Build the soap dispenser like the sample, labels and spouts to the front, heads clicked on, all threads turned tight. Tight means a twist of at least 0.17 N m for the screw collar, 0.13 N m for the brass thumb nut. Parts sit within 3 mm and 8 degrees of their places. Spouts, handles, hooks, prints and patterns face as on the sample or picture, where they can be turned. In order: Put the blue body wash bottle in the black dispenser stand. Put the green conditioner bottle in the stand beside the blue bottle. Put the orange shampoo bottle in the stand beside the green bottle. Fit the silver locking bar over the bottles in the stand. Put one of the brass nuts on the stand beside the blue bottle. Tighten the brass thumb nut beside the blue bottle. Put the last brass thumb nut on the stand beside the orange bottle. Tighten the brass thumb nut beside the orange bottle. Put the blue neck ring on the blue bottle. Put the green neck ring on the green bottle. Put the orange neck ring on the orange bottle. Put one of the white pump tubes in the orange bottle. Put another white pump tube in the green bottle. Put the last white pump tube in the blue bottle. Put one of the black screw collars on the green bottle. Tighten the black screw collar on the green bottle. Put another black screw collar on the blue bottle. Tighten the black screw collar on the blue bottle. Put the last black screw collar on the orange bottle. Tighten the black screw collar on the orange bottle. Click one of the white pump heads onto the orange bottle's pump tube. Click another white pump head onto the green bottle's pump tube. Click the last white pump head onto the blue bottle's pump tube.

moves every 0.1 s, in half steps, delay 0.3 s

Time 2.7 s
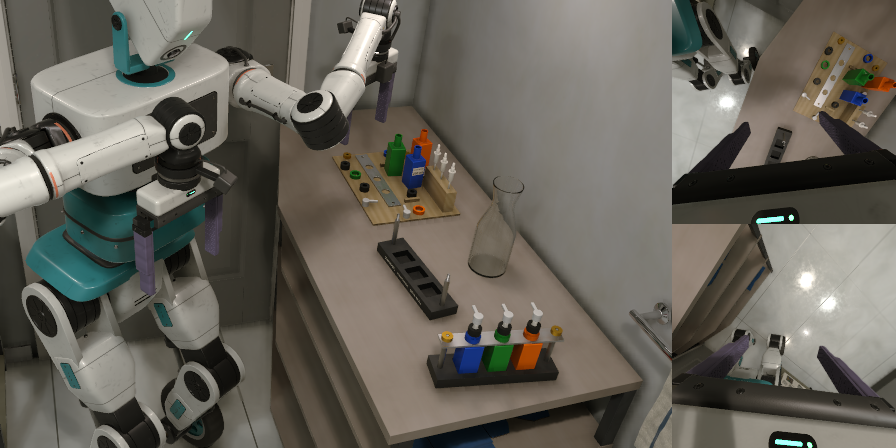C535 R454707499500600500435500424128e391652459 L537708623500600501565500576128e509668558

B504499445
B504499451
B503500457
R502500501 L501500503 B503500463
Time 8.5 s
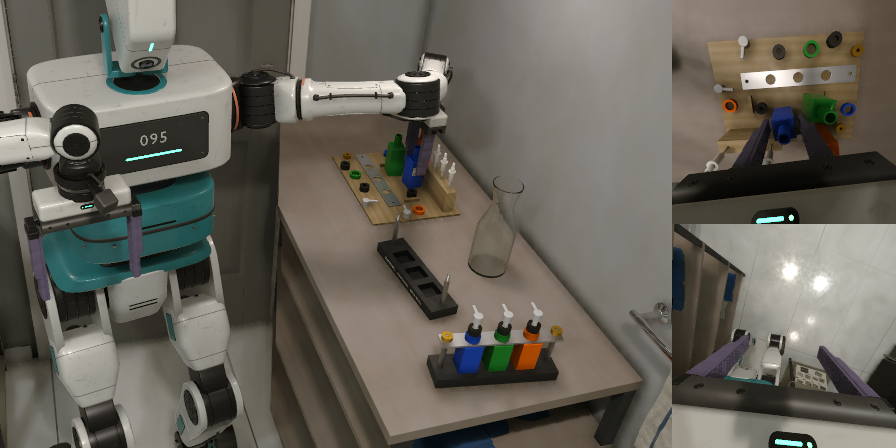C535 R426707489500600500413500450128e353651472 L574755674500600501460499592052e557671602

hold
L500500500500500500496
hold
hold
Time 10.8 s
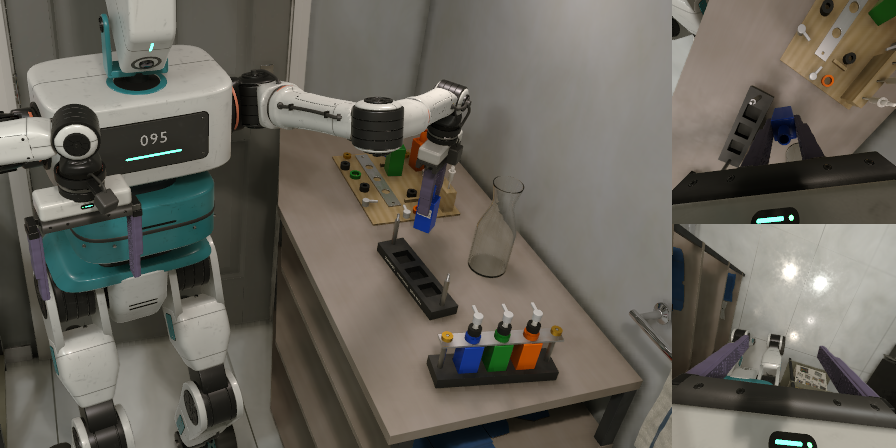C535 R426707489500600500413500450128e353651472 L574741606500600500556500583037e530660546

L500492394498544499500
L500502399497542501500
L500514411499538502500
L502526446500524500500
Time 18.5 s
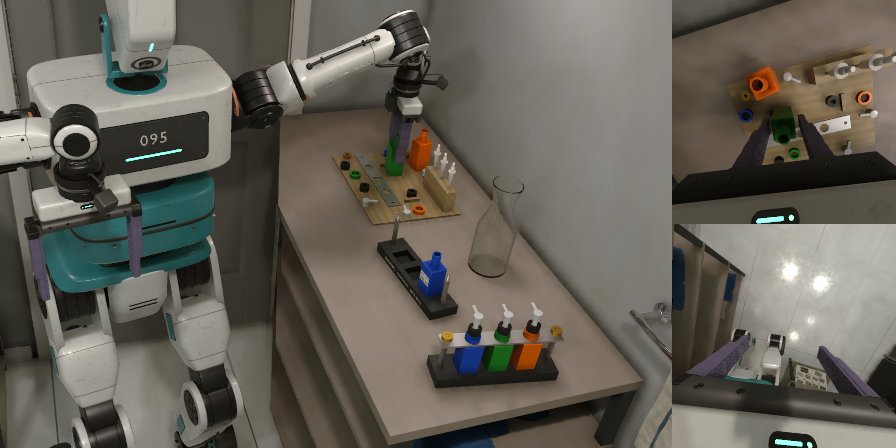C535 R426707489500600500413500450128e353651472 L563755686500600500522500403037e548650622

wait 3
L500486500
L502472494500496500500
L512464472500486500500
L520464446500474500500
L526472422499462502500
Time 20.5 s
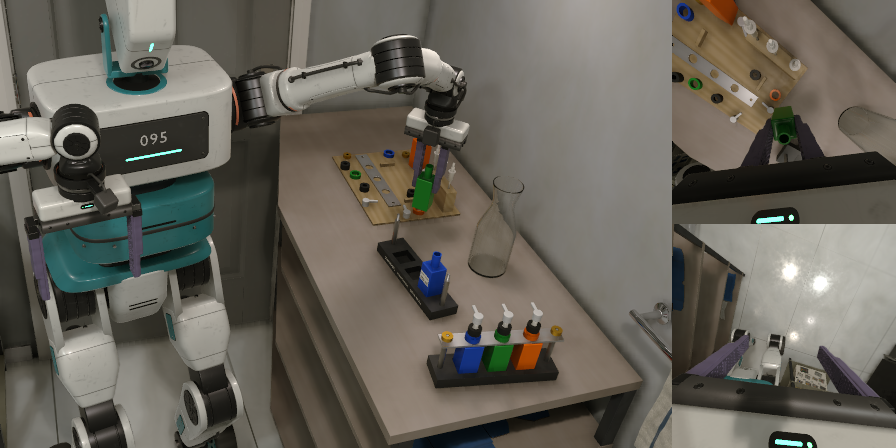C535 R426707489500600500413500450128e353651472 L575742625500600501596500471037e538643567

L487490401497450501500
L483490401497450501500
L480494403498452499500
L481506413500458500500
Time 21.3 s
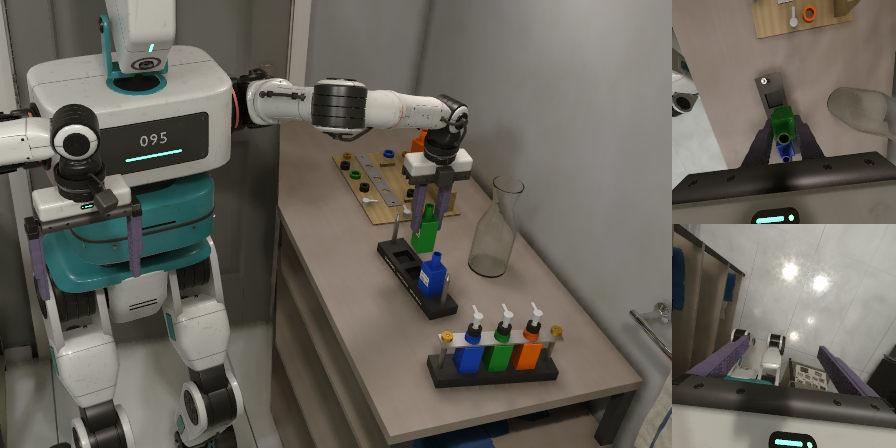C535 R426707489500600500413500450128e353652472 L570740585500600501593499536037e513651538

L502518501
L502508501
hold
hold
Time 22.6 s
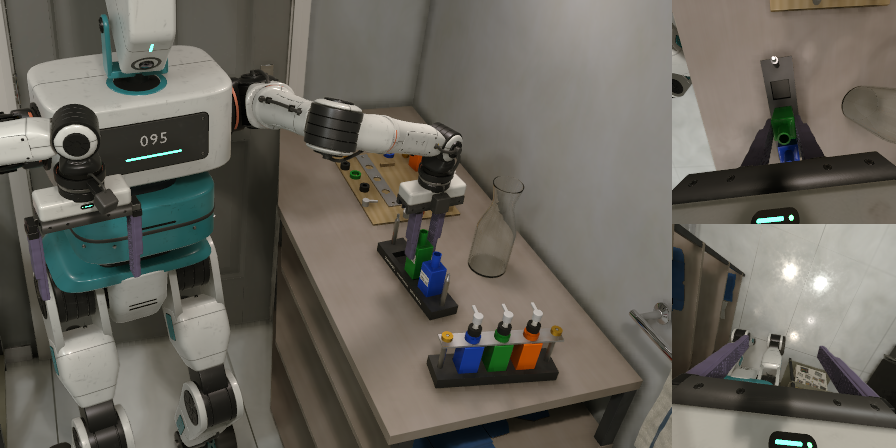C535 R426707489500600500413500450128e353652473 L569753581501600500591499542037e515656537

L500502500
hold
hold
L500502500500500500510
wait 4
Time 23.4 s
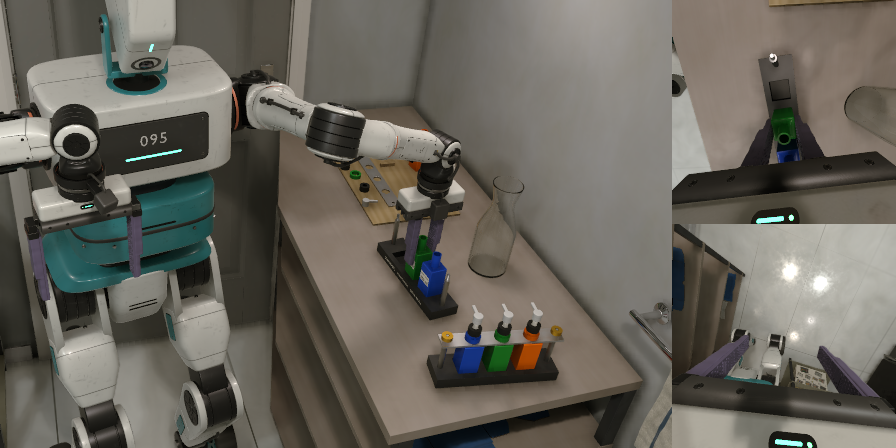C535 R426707489500600500413500450128e353652473 L569754581501600500591499542037e516658536

hold
L500492500
L500478500e495484503
L500456500e490470505
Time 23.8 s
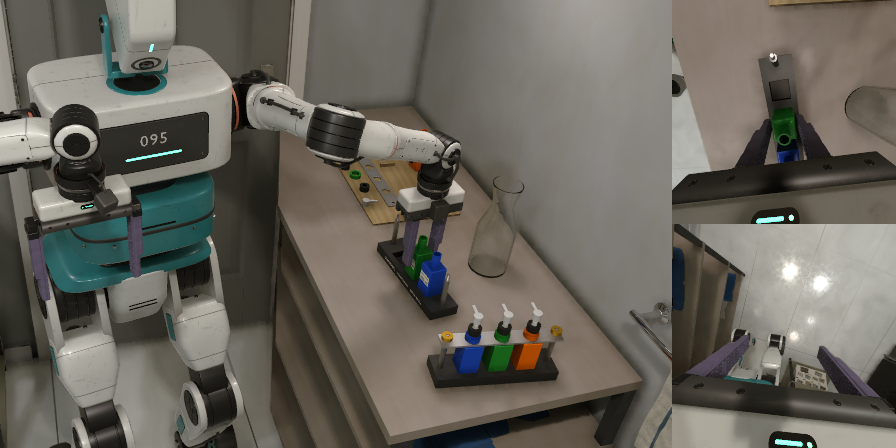C535 R426707489500600500413500450128e353652473 L569755581500600500591500542047e516658536

L499430502
L501424522500500500505
L505440554
L510464584499498502500
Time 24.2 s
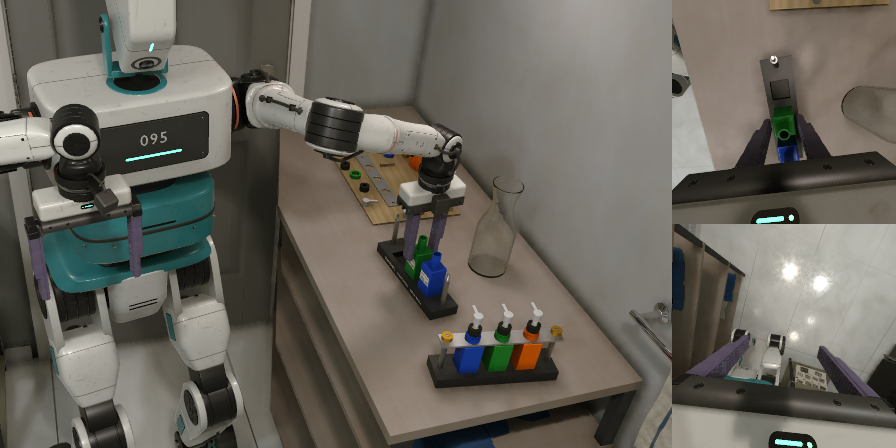C535 R426707489500600500413500450128e353651472 L569745582501600500591499542047e513652537

L512482597
L510492601
L510494603e559486562
L512494603503498499500e555486567
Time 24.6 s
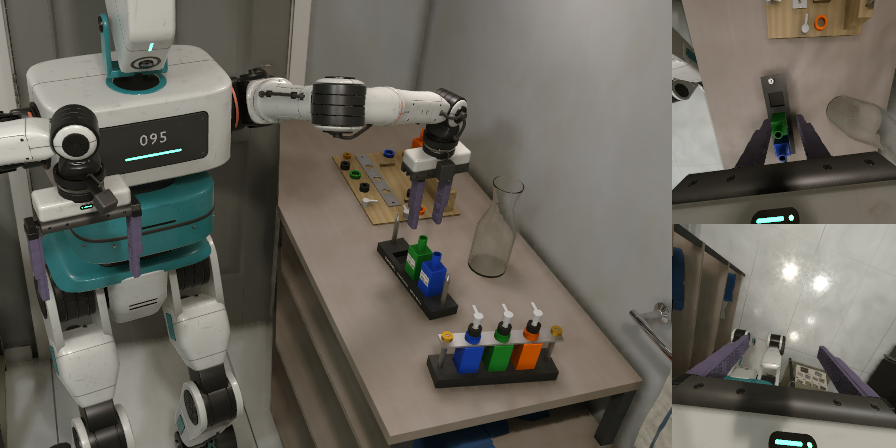C535 R426707489500600500413500450128e353651472 L571736598500600500590500543052e522646545

L512494603
L512494603502498501500
L512494603500498500500
L512494603
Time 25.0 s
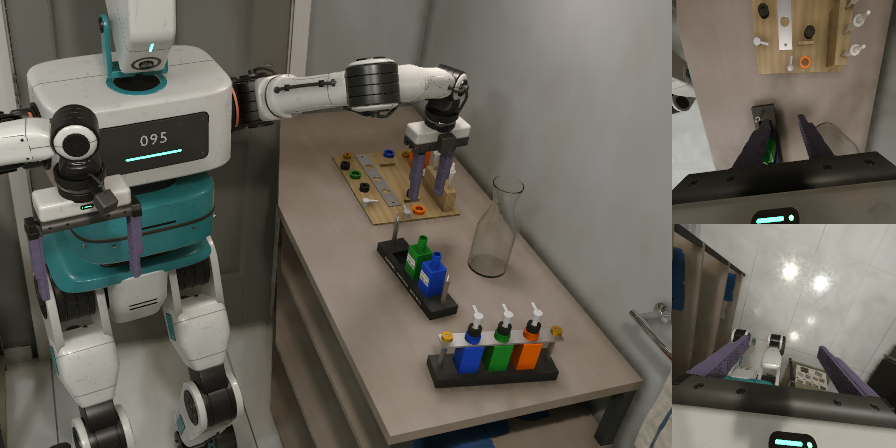C535 R426707489500600500413500450128e353652472 L573734618500600500590500543052e534644560

L510494603503498499500
L510494603
L512494603
L512494603500498500500
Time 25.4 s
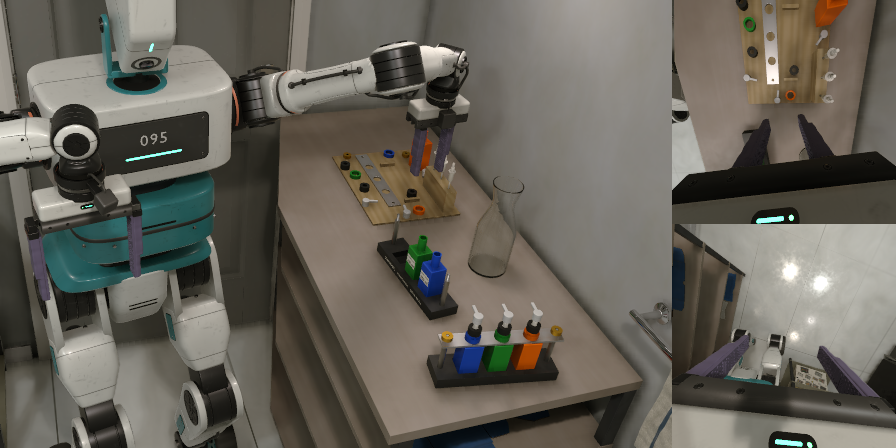C535 R426707489500600500413500450128e353652472 L575733644500600500590500545052e545644579

L512494603
L512494603501498498500
L512494603
L510496601503498499500
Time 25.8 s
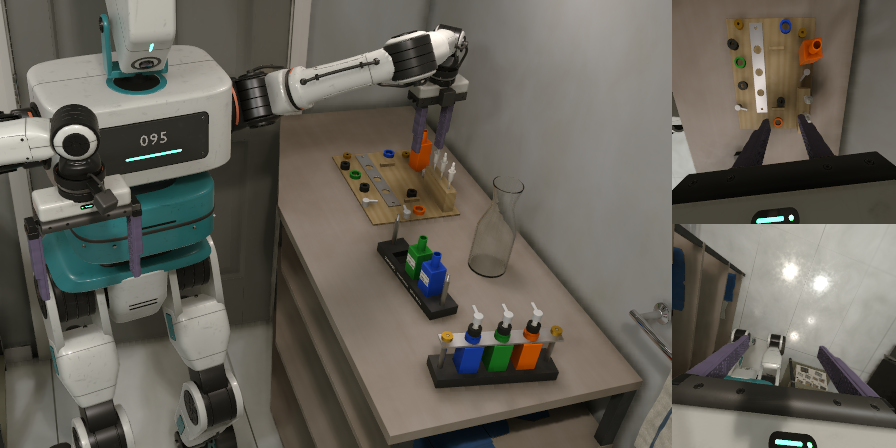C535 R426707489500600500413500450128e353652472 L577731667499600499589501546052e550648599

L511504599
L510516575
L506532540
L503532516
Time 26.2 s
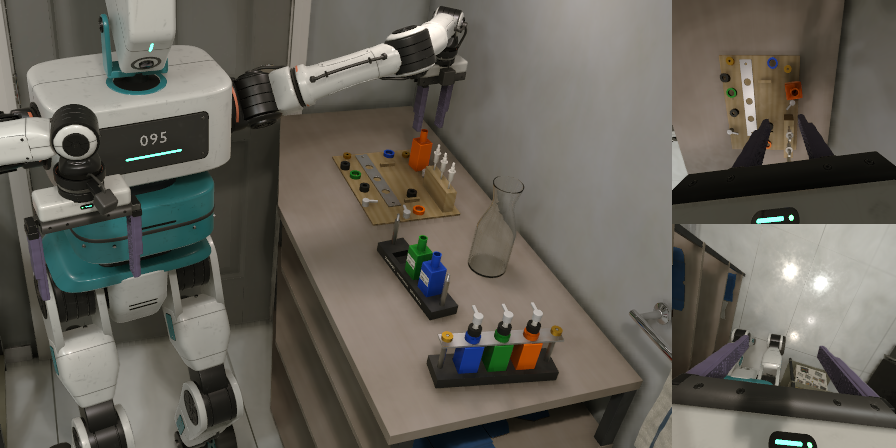C535 R426707489500600500413500450128e353652472 L579731690499600500588501547052e551657621

L501524503
L500514500
hold
hold
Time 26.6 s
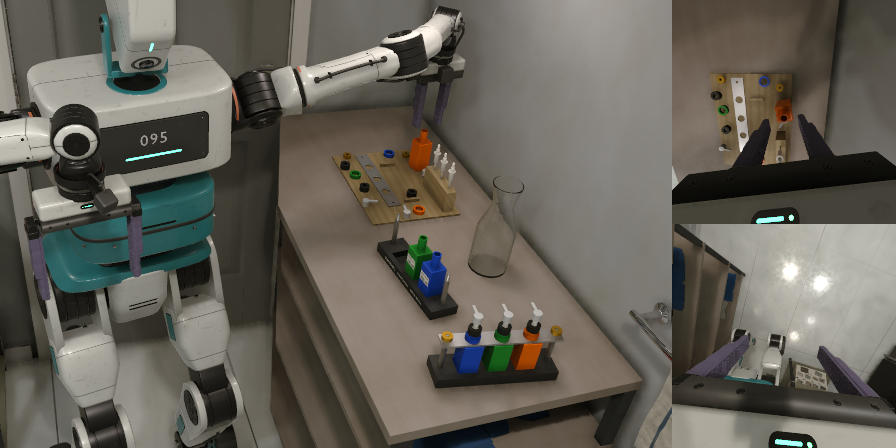C535 R426707489500600500413500450128e353652472 L580737695500600500588500547052e550661627

hold
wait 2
L500510500
L500522500
L499538502
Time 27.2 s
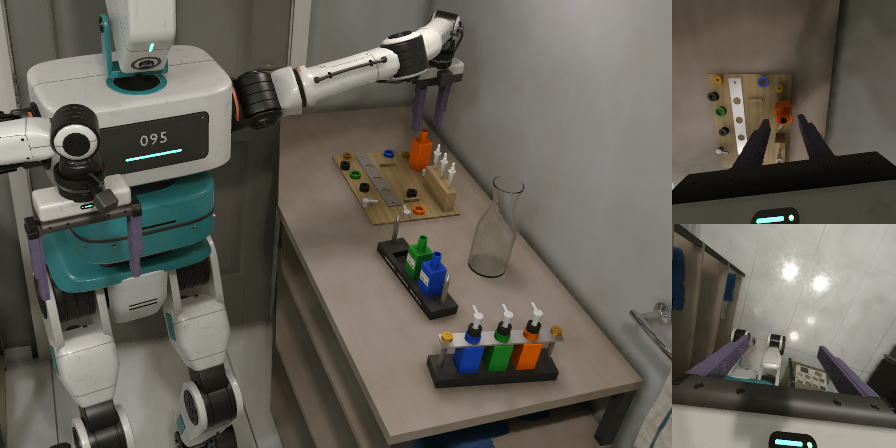C535 R426707489500600500413500450128e353651472 L580738695500600500588500547052e551661626

L499550502
L500552500498502499500
L500548500
L500538500
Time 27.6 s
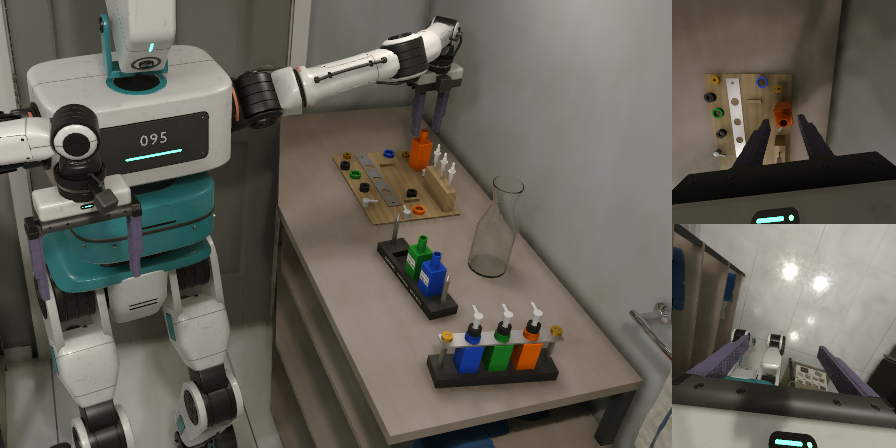C535 R426707489500600500413500450128e353651472 L580746695500600500588500547052e551664627

L500526500
L500514500
hold
hold
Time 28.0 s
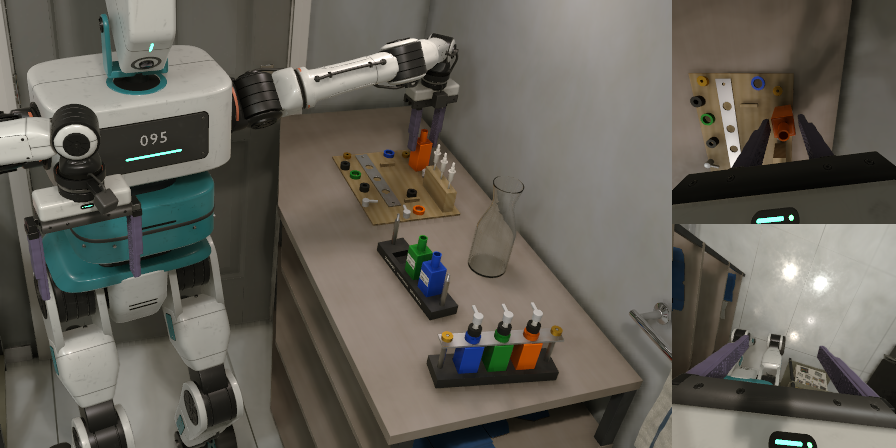C535 R426707489500600500413500450128e353651472 L580754695500600500589500546052e550666629

L500498500500500500483
hold
hold
hold
hold
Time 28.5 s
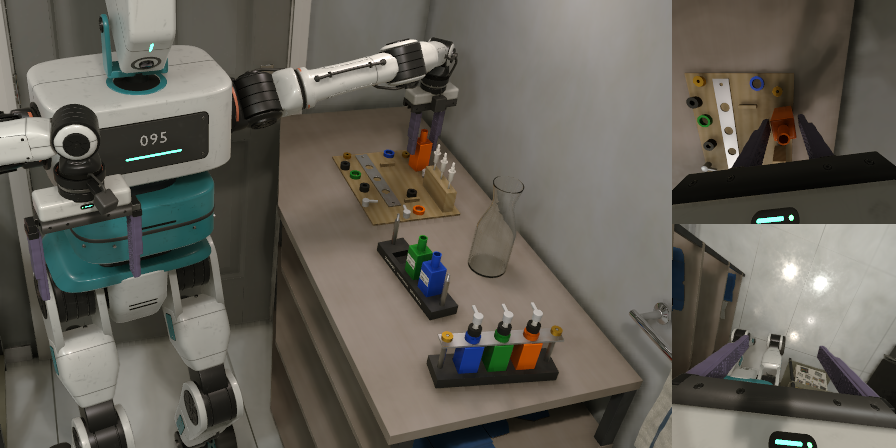C535 R426707489500600500413500450128e353651472 L580755695500600500589500546052e550667630

L500500500500500500496
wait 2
L499486497
L496470494500506500500
L486458474500526500500
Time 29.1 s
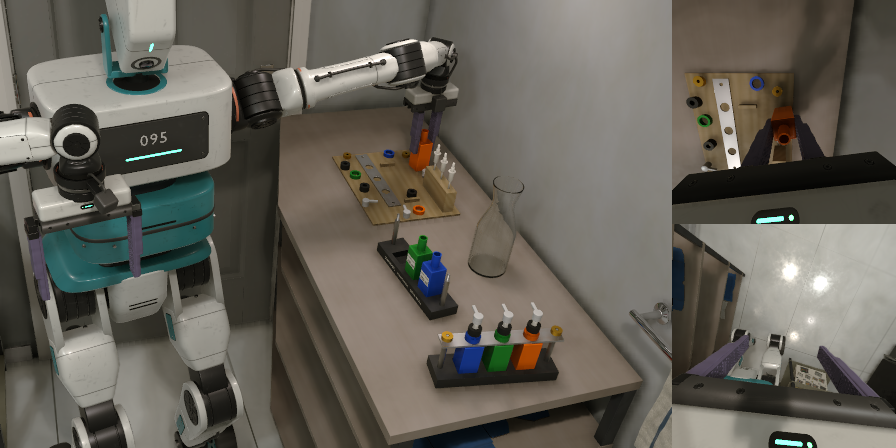C535 R426707489500600500413500450128e353651472 L580755695500600500589500546037e550667630

L475456449500548500500
L467462430500564500500e495426433
L462470419499574502500
L463474416499580502500
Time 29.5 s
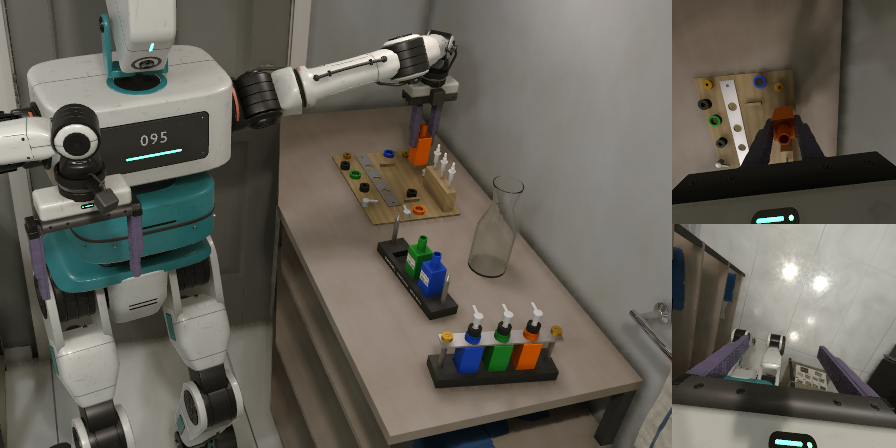C535 R426707489500600500413500450128e353651472 L576746688501600500598499521037e551659622

L466476414499580502500
L468476415499580502500
L471476416499580502500
L476476416499580502500
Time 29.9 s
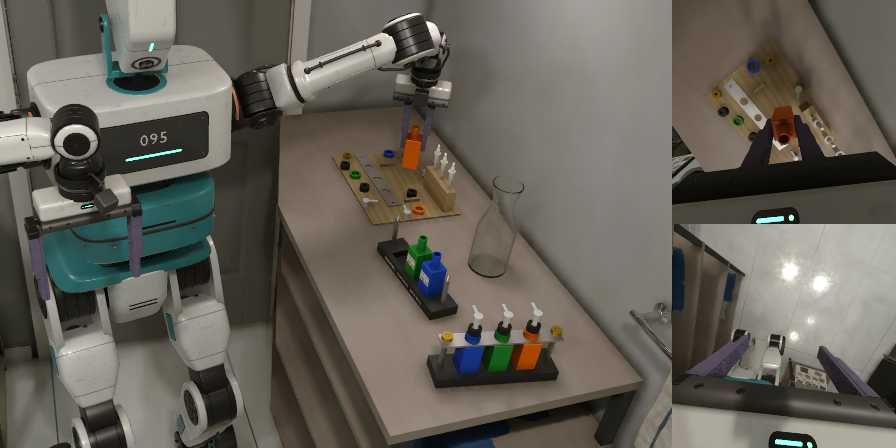C535 R426707489500600500413500450128e353651472 L569741671501600500595500469037e547642606

L478474415498580499500
L481474413498578499500
L483474412499578502500e441450457
L487476413499580502500
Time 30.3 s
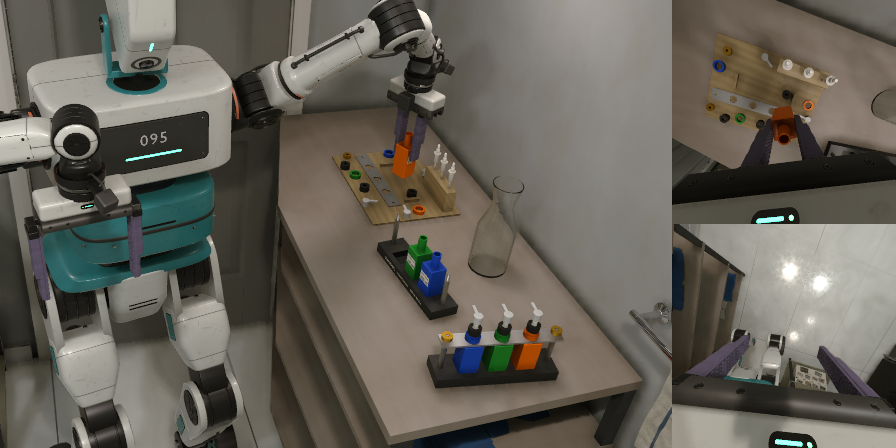C535 R426707489500600500413500450128e353651472 L563734650501600500554500416037e537629593

L492476413497580501500
L494476411498578499500
L497474410500578500500
L501474410499578502500
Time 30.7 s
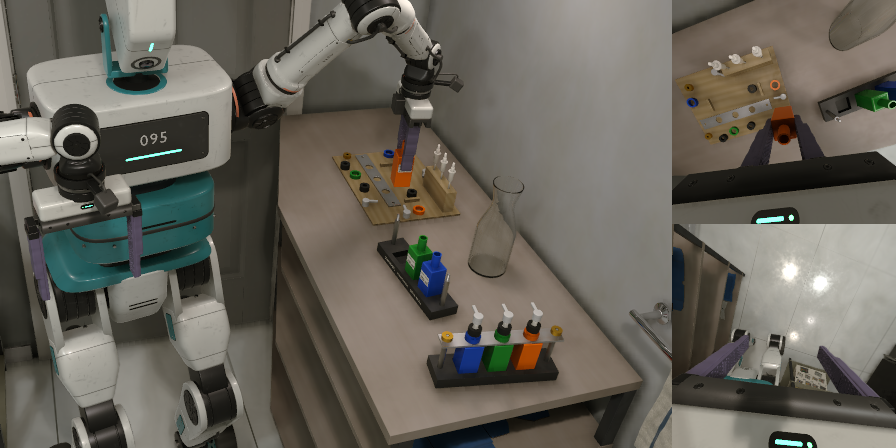C535 R426707489500600500413500450128e353651472 L561729630500600500495500400037e524619583

L505476411497578501500
L509478410498578499500
L511484413498574499500
L511520424497564501500
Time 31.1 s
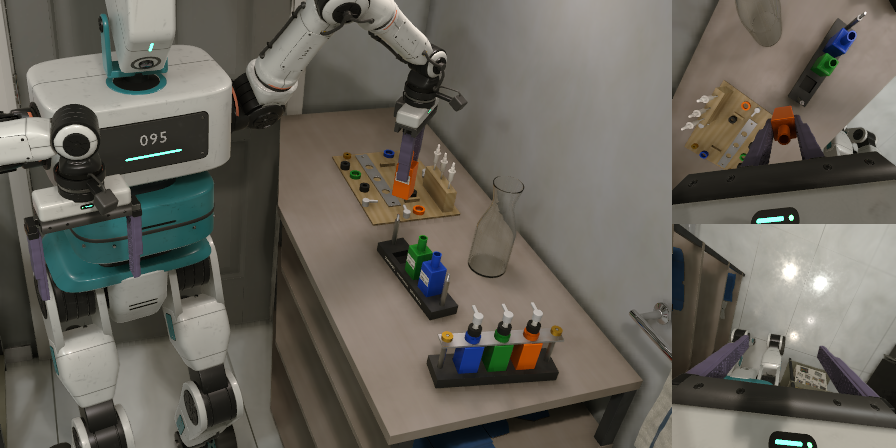C535 R426707489500600500413500450128e353651472 L561724610500600501438500421037e511614576

L511562442497550501500
L509588467498528499500
L503590486498510499500
L499570497
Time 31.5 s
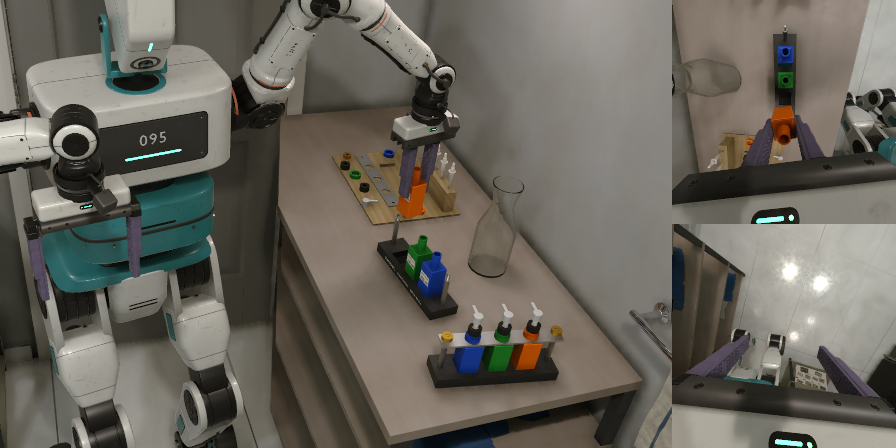C535 R426707489500600500413500450128e353651472 L564731595500600500410500456037e509613575

L499548502
L500530500
L500518500
L500508500
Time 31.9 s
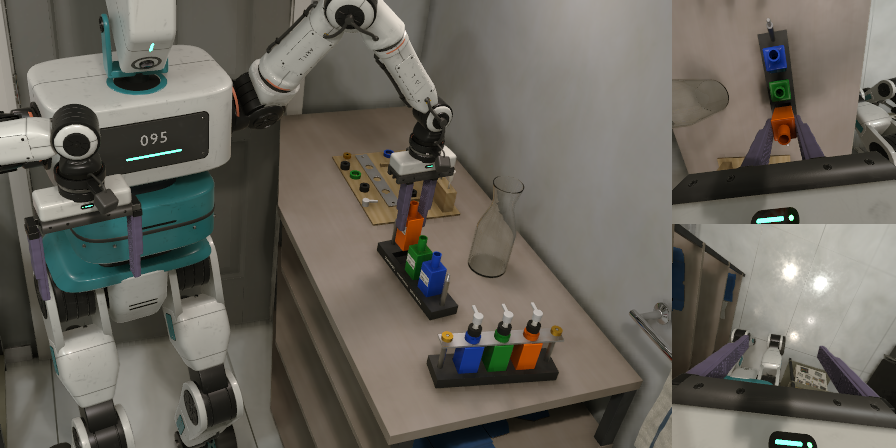C535 R426707489500600500413500450128e353651472 L564746594500600500409499458037e520618578

hold
hold
hold
hold
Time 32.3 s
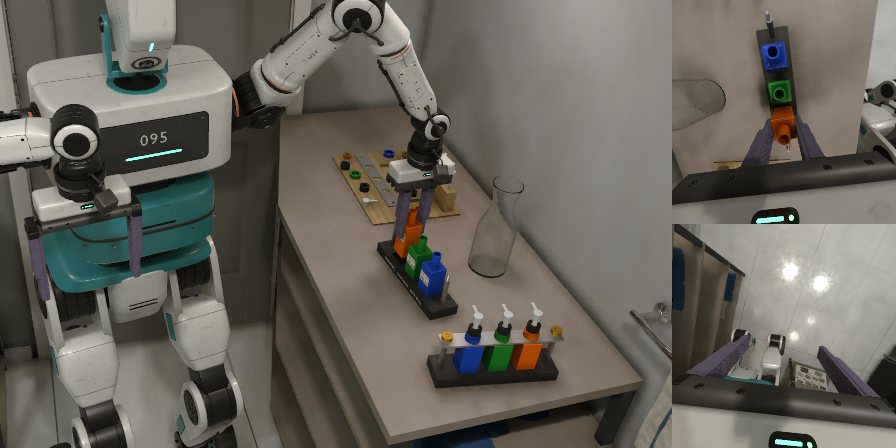C535 R426707489500600500413500450128e353651472 L564747594500600499409500458037e522619578

L499508502
L499518502
L499524502
L500526500
L500524500
L500520500
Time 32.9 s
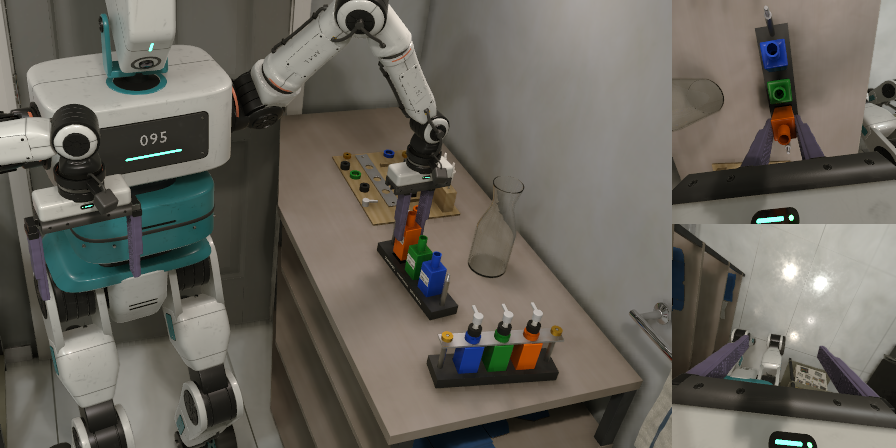C535 R426707489500600500413500450128e353651472 L563751594500600500409500458037e524621579

L500510500
hold
hold
hold
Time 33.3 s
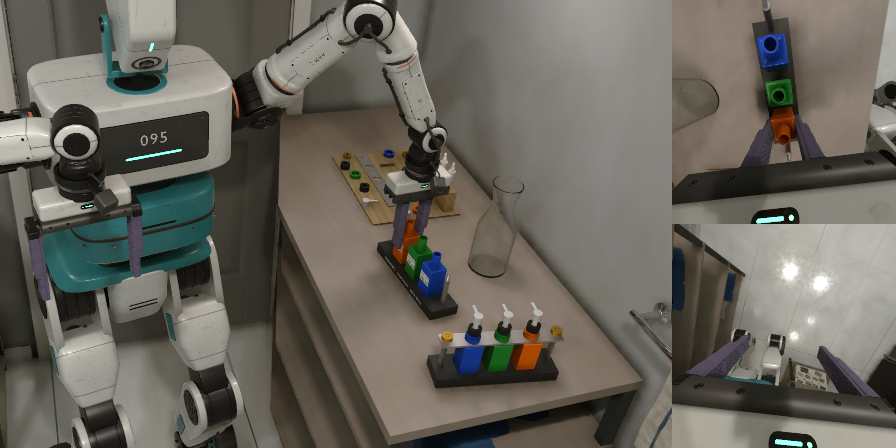C535 R426707489500600500413500450128e353651472 L564754594500600500409500458037e527623580

L499502502500500500510
hold
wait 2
L500492500
L501476498
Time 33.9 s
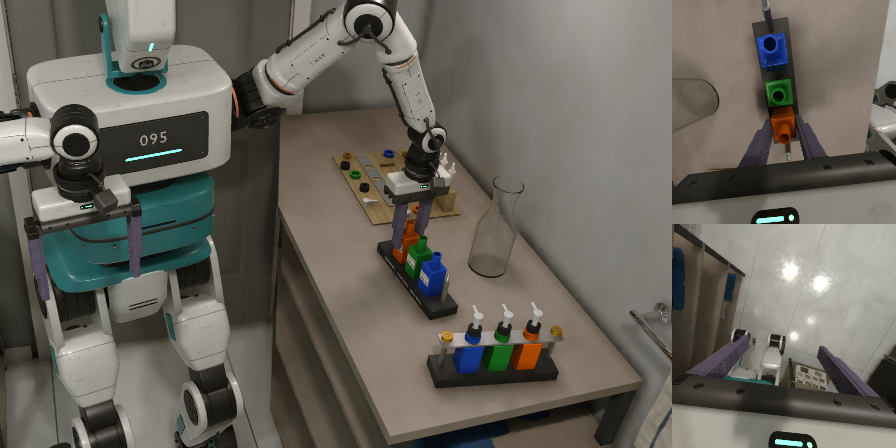C535 R426707489500600500413500450128e353651472 L563755594500600499409500458047e527623581

L500452500
L499424504
L495426526500502500497
L490456566
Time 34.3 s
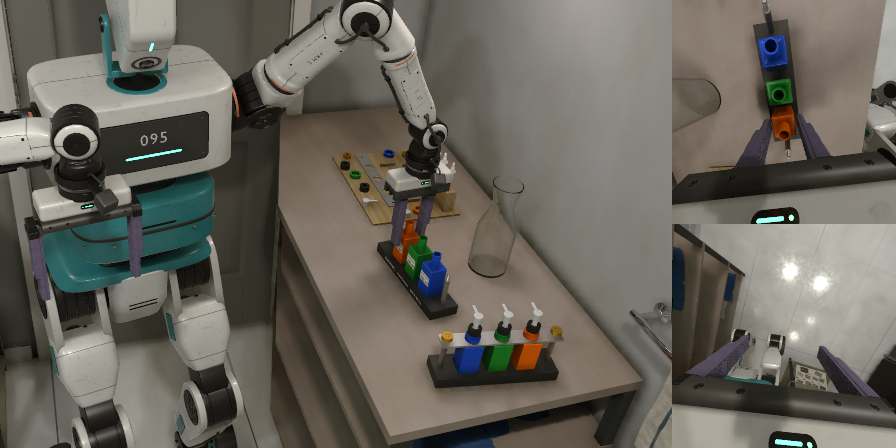C535 R426707489500600500413500450128e353651472 L564747595500600499409500458047e523620579

L488488597502504501500
L487506607502504501500
L487512607502504501500e527508551
L487514607e533518532
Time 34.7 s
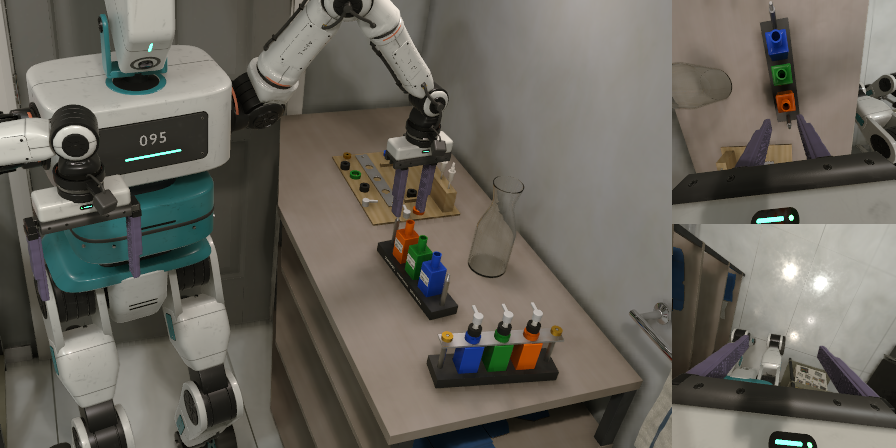C535 R426707489500600500413500450128e353651472 L562738607500600499409500460044e517614586

L487514607502502501500e540522526
L487514607502504501500e543528529
L486514609503504499500e544532532
L486514609503504499500e545538534
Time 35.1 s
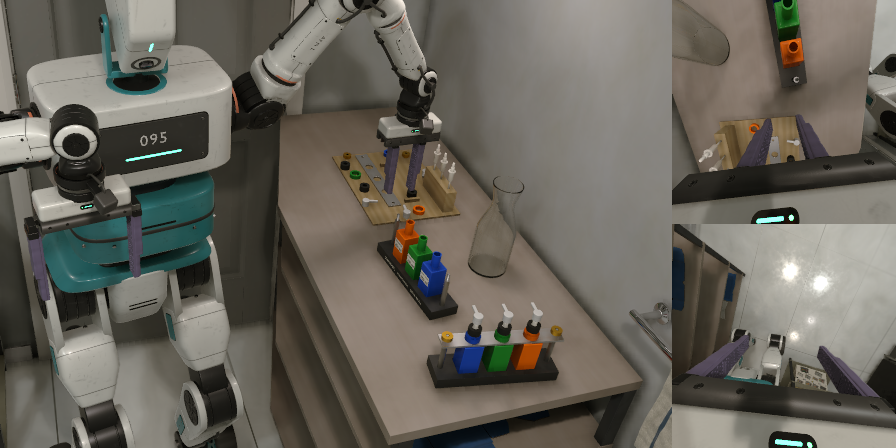C535 R426707489500600500413500450128e353651472 L558741631500600499408499462044e524617596

L487514607e546544539
L487514607502504501500e537542553
L487524601e535546558
L489542589501504498500e535554560
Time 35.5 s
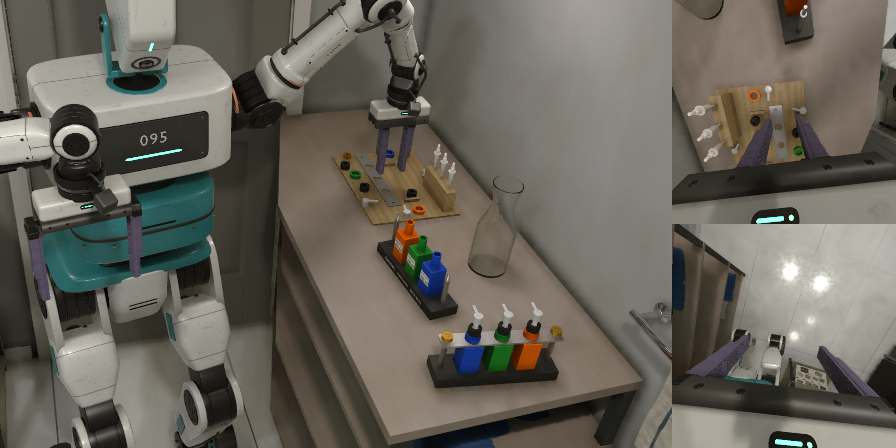C535 R426708489500600500413500450128e353652472 L555744655500600500407500464044e534625605

L493554563e532556549
L496556530e526546530
L499544508
L500528500502500501500
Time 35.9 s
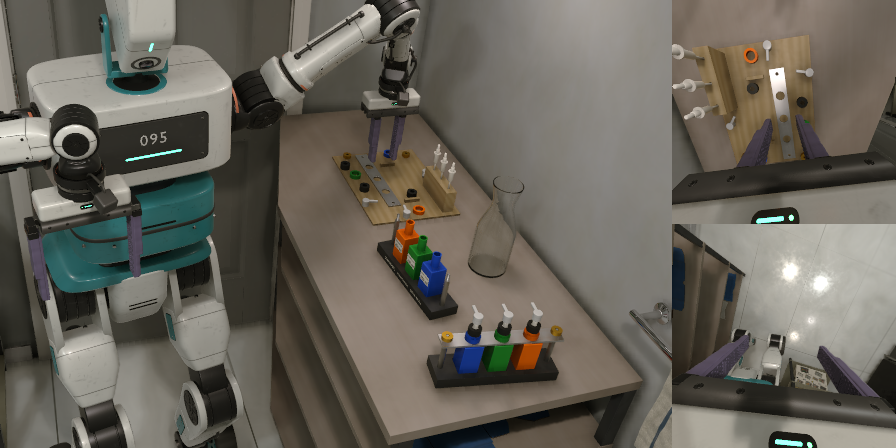C535 R426707489500600500413500450128e353652472 L552754675500600499406500467044e541637618

L501516498
hold
hold
hold
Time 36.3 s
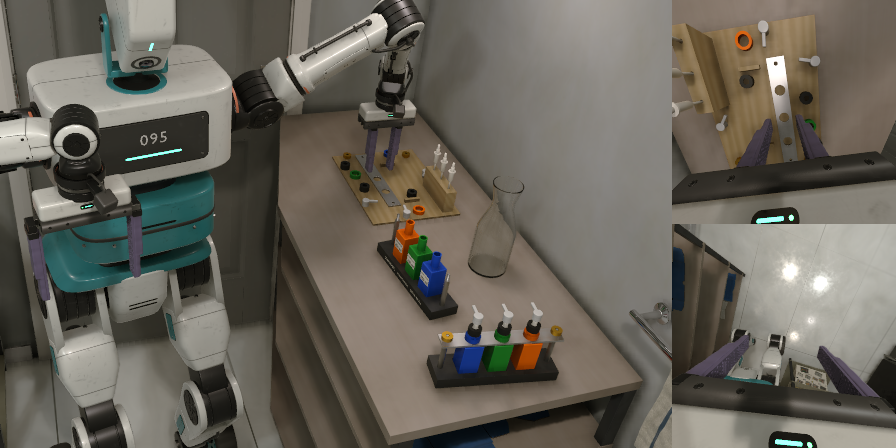C535 R426707489500600500413500450128e353651472 L552760676500600500406500467044e544641621

hold
L500500500
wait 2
L500514500
L500528500
L500532500e510522508
L500528500e513526500
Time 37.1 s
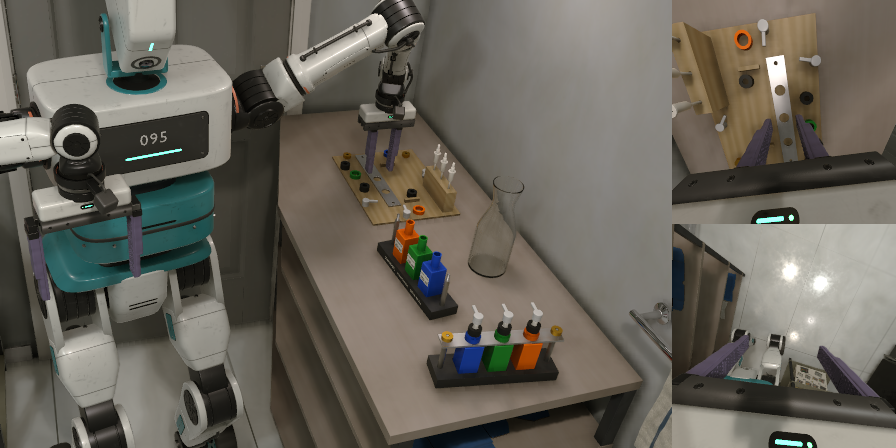C535 R426707489500600500413500450128e353651472 L552760676500600500406500467044e544642622

L500516500e509518499
L500506500
hold
L500500500500500500484
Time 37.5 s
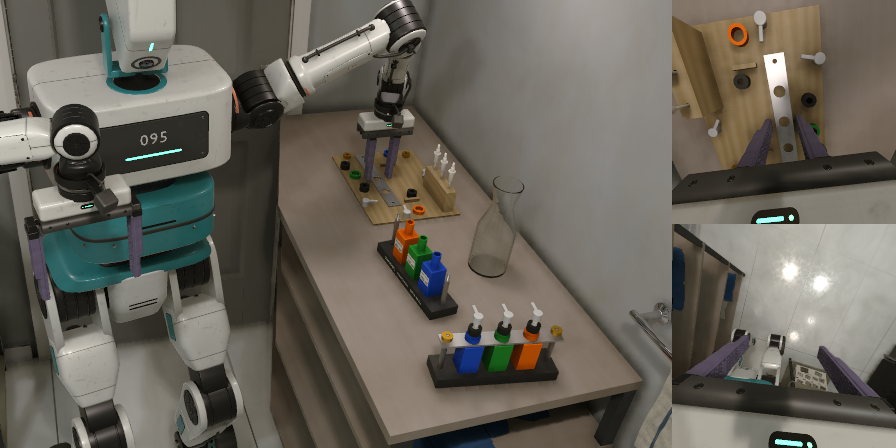C535 R426708489500600500413500450128e353652472 L552767676500600500406500467044e546647623

hold
hold
hold
hold
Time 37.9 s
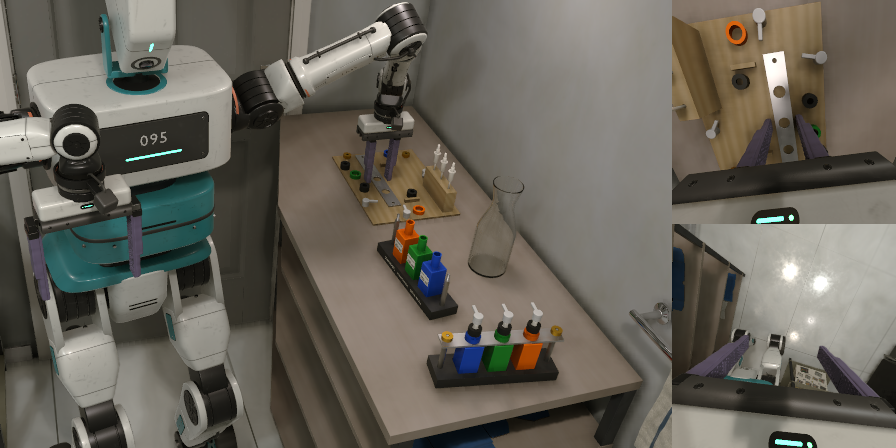C535 R426707489500600500413500450128e353651472 L552767676500600500406500467033e546647623

L500500500500500500493
L500500500500500500504
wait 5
L500484500
L499464497
L501436490
L504416476
L508420450500498500500
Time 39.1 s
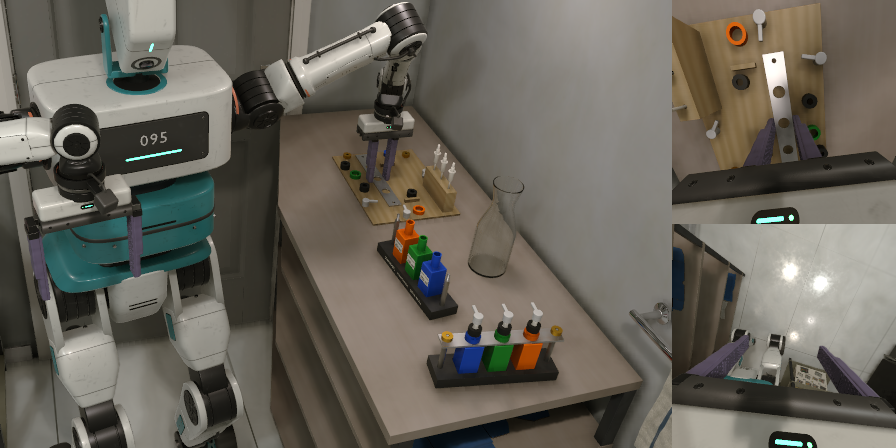C535 R426707489500600500413500450128e353651472 L552765676500600500406500467033e545644621

L512436422
L516456404499498502500
L518470396499496502500
L519478394e476484409
